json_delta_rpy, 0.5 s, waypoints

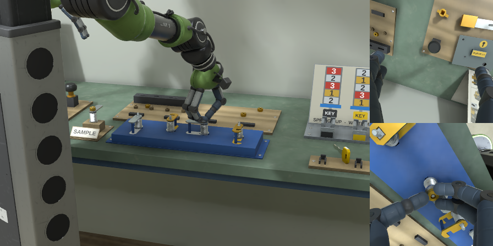R 295 -202 55, -7 1 -100, -99 14 7, 6, tips 0 -12 128, 12 11 131, -12 11 130. L 243 297 216, 8 -12 -99, -57 81 -15, 126, tips 0 75 145, 12 -74 147, -12 -74 147. Base. Camera -737 -1037 552, 70 62 -35, 65 -76 -1

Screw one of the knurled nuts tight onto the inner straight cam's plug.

{"right": {"position": {"x": -0.7, "y": -0.9, "z": -0.5}, "rotation": {"roll": -0.1, "pitch": 0.2, "yaw": -55.7}, "grip": 0.00, "thumb": {"thumb_x": 0.0, "thumb_y": 3.0, "thumb_z": -2.0}, "index": {"index_x": 0.0, "index_y": -4.0, "index_z": -2.0}, "middle": {"middle_x": 0.0, "middle_y": -4.0, "middle_z": -1.4}}, "left": {"position": {"x": 0.1, "y": -0.1, "z": 0.1}}, "base": {"forward": 0.2, "left": 0.0, "turn_left": 0.0}}
